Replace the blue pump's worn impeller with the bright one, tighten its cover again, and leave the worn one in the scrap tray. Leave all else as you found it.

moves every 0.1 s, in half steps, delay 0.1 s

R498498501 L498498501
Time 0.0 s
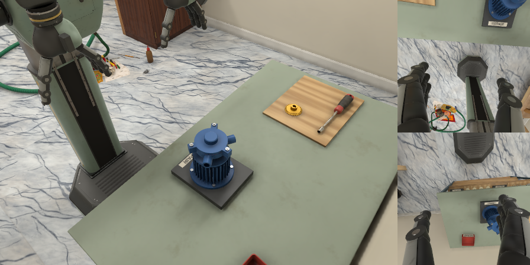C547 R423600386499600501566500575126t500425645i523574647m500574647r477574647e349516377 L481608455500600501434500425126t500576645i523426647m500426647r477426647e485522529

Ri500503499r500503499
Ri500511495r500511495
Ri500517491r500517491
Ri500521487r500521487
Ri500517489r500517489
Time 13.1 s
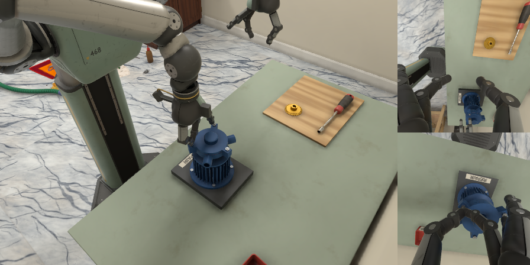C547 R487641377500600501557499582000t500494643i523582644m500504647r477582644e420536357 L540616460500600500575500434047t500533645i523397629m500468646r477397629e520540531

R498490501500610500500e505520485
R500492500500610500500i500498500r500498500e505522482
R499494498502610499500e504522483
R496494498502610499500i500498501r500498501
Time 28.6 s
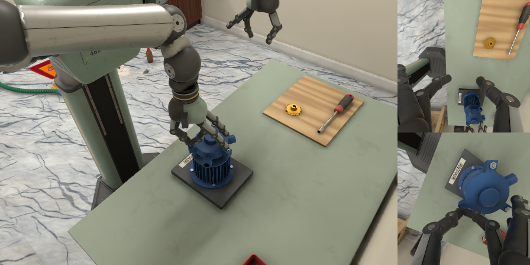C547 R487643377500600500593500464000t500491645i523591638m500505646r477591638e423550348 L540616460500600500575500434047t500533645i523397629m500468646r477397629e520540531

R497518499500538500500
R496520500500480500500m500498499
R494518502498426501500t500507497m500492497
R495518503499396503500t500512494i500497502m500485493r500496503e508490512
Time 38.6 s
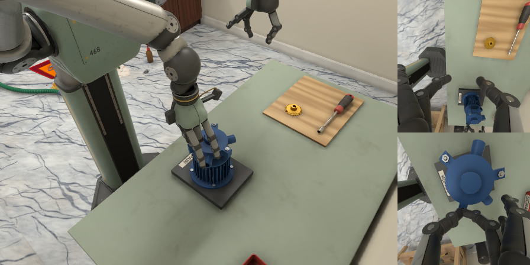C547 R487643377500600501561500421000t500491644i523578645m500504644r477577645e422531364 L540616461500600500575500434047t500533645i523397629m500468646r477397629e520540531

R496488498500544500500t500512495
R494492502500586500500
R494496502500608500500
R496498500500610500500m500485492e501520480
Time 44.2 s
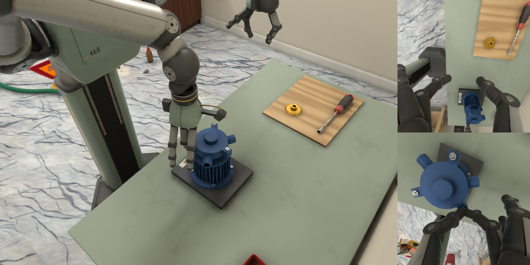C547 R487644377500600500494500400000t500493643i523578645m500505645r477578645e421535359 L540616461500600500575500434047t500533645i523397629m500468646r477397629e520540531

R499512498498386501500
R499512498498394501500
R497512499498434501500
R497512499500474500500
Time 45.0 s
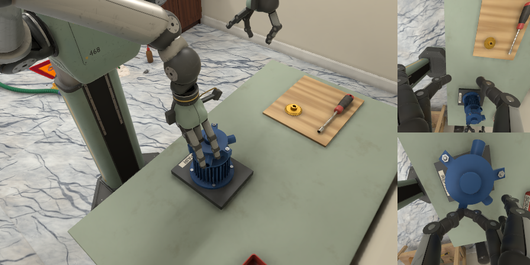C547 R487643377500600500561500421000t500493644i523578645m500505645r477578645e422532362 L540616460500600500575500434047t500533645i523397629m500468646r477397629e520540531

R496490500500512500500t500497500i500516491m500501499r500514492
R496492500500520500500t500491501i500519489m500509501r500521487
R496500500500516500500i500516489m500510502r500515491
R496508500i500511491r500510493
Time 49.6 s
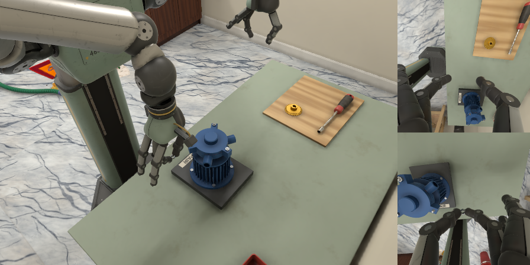C547 R475638359500600500421500439005t500486644i523578645m500509646r477578645e405538347 L540616460500600500575500434047t500533645i523397629m500468646r477397629e520540531

R470506460500596500500e473522472
R473536465500582500500e485534469
R479570471500564500500
R486598483500538500500e515574460
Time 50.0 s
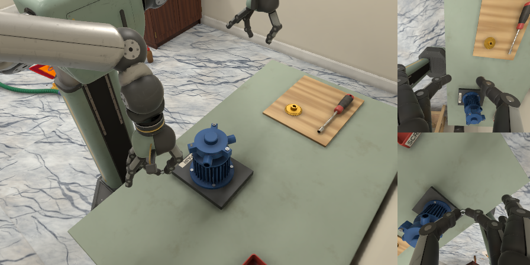C547 R469649351500600500400500499005t500486644i523578645m500509646r477578645e401545340 L540616460500600500575500434047t500533645i523397629m500468646r477397629e520540531

R496608493e525580465
R498614501e533572477
R499608503e528572480
R497596502e520578480
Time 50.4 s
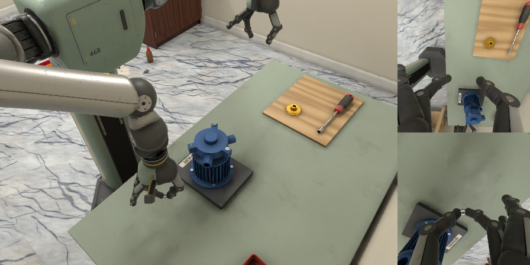C547 R469670350500600500400500502005t500486644i523578645m500509646r477578645e407561334 L540616460500600500575500434047t500533645i523397629m500468646r477397629e520540531

R496582500
R497556499
R498538501
R498524501
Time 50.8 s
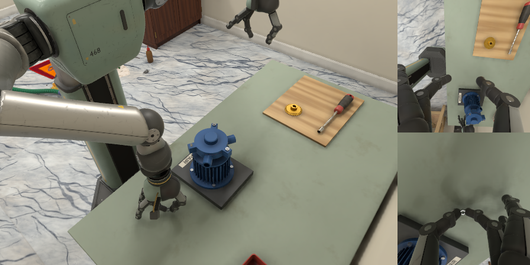C547 R469684350500600500400500501005t500486644i523578645m500509646r477578645e410572332 L540616460500600500575500434047t500533645i523397629m500468646r477397629e520540531

R498514501
R498506501
hold
hold
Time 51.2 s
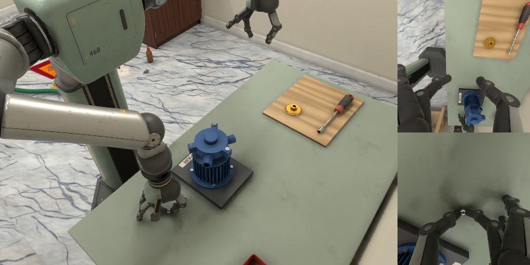C547 R469685350500600500400500501005t500487644i523578645m500509646r477578645e410573332 L540616461500600500575500434047t500533645i523397629m500468646r477397629e520540531

Rt500504498m500491496
Rt500501500m500497499
Rt500499500m500500501
Rm500501500
Rt500498500
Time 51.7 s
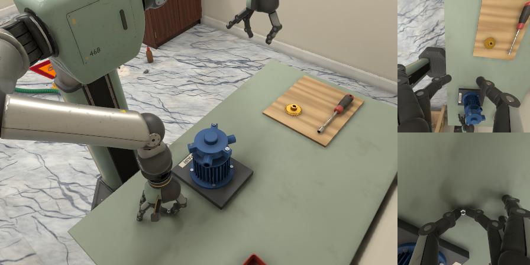C547 R469685350500600500400500501006t500486644i523578645m500510646r477578645e410573332 L540616460500600500575500434047t500533645i523397629m500468646r477397629e520540531

Rm500502500
Rt500496501m500504501
Rt500492501i500508496m500509501r500508496
Rt500490502i500516491m500511502r500514492
Rt500489502i500516490m500512502r500516491
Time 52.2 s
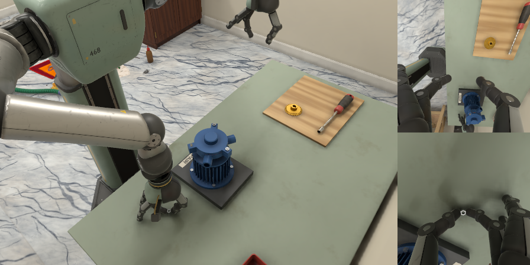C547 R469685350500600500400500501011t500484643i523582643m500513645r477581644e410573332 L540616460500600500575500434047t500533645i523397629m500468646r477397629e520540531

Rt500489502i500515490m500511502r500513491
Rt500490502i500510493m500510502r500511491
Rt500495502i500508494m500506502r500508493
R496506500t500502500i500503497m500497500r500507494
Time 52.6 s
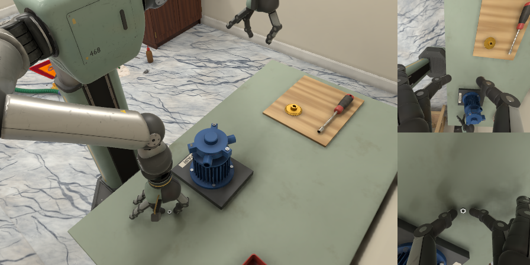C547 R469685350500600500400500501024t500477644i523600631m500519646r477596635e410573332 L540616461500600500575500434047t500533645i523397629m500468646r477397629e520540531

Rt500511497i500499501m500483495r500503497
R496502500t500520493i500495504m500471487r500498501
R496484500501502502500t500520492i500494505m500474487r500495504
R496456500500506500500t500514495i500494505m500486493r500495504
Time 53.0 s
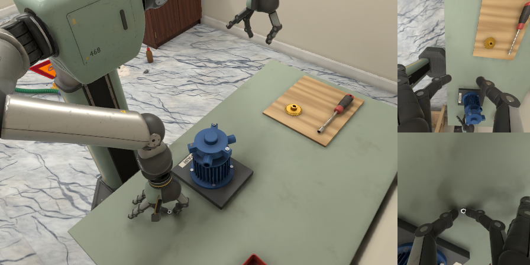C547 R469685350500600500400500502000t500488641i523599632m500502640r477595636e410572332 L540616460500600500575500434047t500533645i523397629m500468646r477397629e520540531

R497424502500514500500t500505499i500494505m500496500r500496503
R497400502500524500500t500505499i500493505
R498386501500532500500t500495504i500507493m500509507r500511491e475442509
R498382501500536500500t500498503i500510492m500505505r500512490e478438514
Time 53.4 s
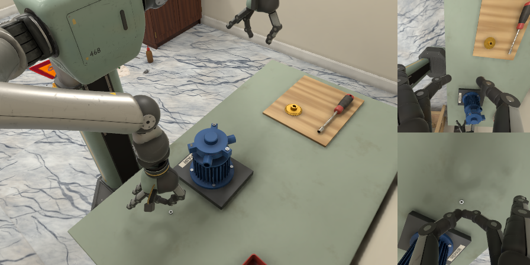C547 R469668351501600500401501515000t500489642i523592638m500502641r477591639e404562333 L540616460500600500575500434047t500533645i523397629m500468646r477397629e520540531

R501382502501540502500t500500502e482444516
R505386504501548502500t500503501m500498501e488438526
R516414511502566499500t500504501m500496501e508446531
R516458511500550500500t500504500
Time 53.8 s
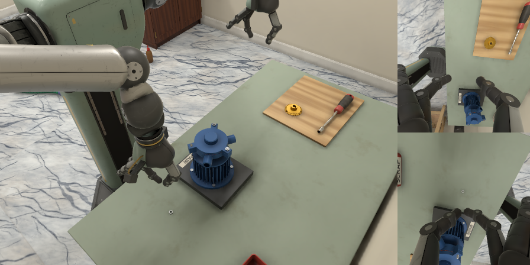C547 R471642351501600500416501554000t500488645i523603629m500506647r477599632e401549337 L540616460500600500575500434047t500533645i523397629m500468646r477397629e520540531

R508490505501520502500t500505500m500498500
Rt500503499m500496498
Rt500506497i500497502m500490495r500501499
Rt500504498i500495504m500493497r500499501
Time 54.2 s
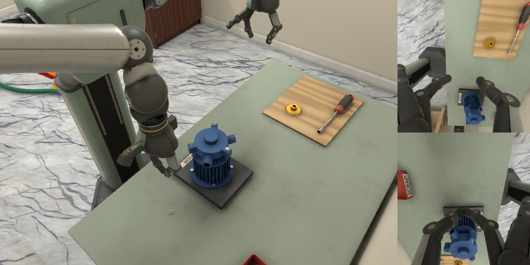C547 R472641352500600500421500561000t500491645i523602630m500505647r477599633e402548338 L540616460500600500575500434047t500533645i523397629m500468646r477397629e520540531

Ri500494505m500494498r500498501
R499496503500506500500t500503499i500494505r500499501
R507488507500524500500i500494505e511490510
R518484512500546500500r500497502e519480519
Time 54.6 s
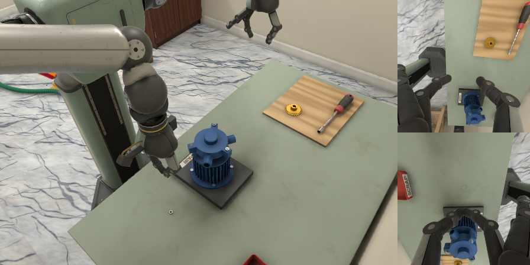C547 R473640353500600500426500568000t500491645i523595636m500505647r477597634e403547339 L540616460500600500575500434047t500533645i523397629m500468646r477397629e520540531

R532488520499572498500m500495497r500499501e534490519
R540496525500594500500i500499500e546506516
R543500527502602499500i500501499r500499501e549502521
R546498527502604499500t500503499i500500499m500495498r500499500e550502522
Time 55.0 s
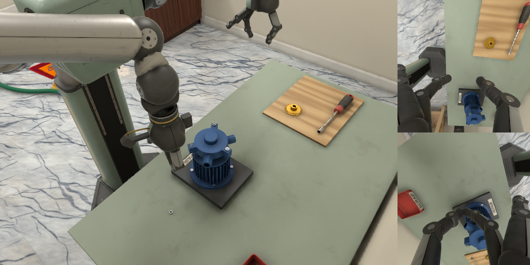C547 R480638357500600500472500596000t500491645i523592637m500505647r477596635e411546343 L540616460500600500575500434047t500533645i523397629m500468646r477397629e520540531

R544498524500602500500i500498501e548498526
R542500525500602500500t500502498r500501499e548504526
R543498527501602497500m500495498e546510523
R543498527501604497500e544506528
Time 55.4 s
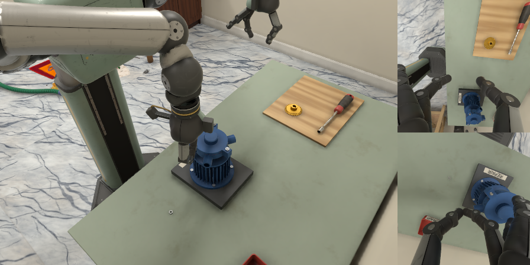C547 R492638363500600500555500583000t500490645i523591638m500505647r477592638e421547349 L540616461500600500575500434047t500533645i523397629m500468646r477397629e520540531

R542498525501602497500m500496498e546508530
R544498524502602499500e545506533
R542500525502602499500e545508533
R542498525499600498500e544506536
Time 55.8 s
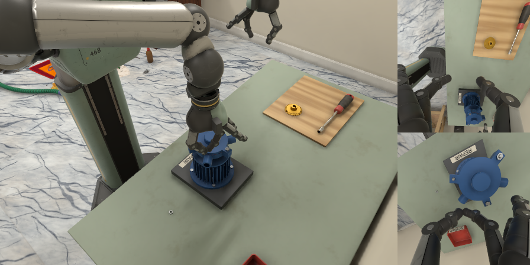C547 R501638367500600500595500531000t500490644i523591638m500504646r477593637e431548356 L540616460500600500575500434047t500533645i523397629m500468646r477397629e520540531

R538500523499592498500e541514531
R532498520502580499500e535518525
R521500515502558499500e524510523
R513498509499538498500e516498521
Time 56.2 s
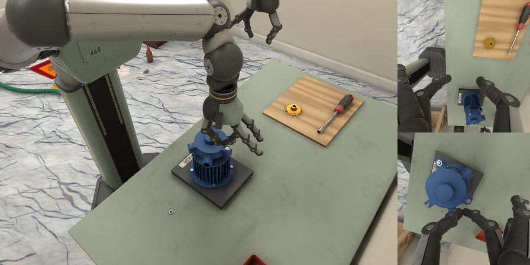C547 R509638372499600500594501467000t500490644i523591638m500504646r477593637e437550361 L540616461500600500575500434047t500533645i523397629m500468646r477397629e520540531

R505498504499518498500e509498511
Rt500502499
hold
hold
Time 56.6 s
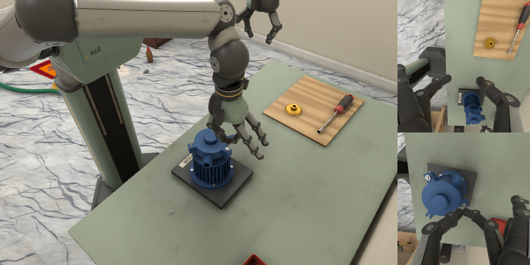C547 R511638373500600500590500456000t500490644i523591638m500504646r477593637e438549363 L540616461500600500575500434047t500533645i523397629m500468646r477397629e520540531

R497498499
hold
hold
R497510499
R497522499
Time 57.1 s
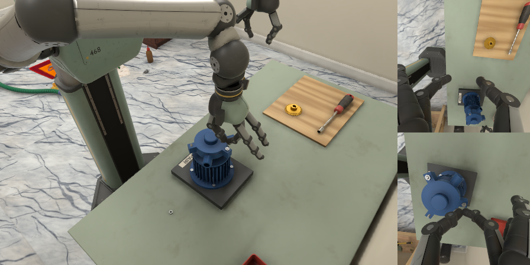C547 R511639373500600500590500456000t500490644i523591638m500504646r477593637e439550362 L540616461500600500575500434047t500533645i523397629m500468646r477397629e520540531

R499528498
R499526498
R500524500
R497522499500494500500m500497499
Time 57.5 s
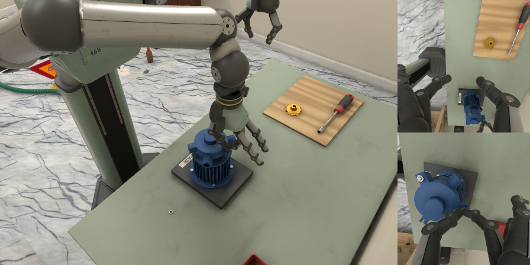C547 R512644372500600500590500456000t500489644i523591638m500502644r477593637e440553361 L540616460500600500575500434047t500533645i523397629m500468646r477397629e520540531

R497520502500454500500
R495518503501412502500t500505498i500501500m500495499r500504497e504488517
R495518503499392503500e502480522
R495518503498388501500t500506498i500499501m500493498r500503498e504482521
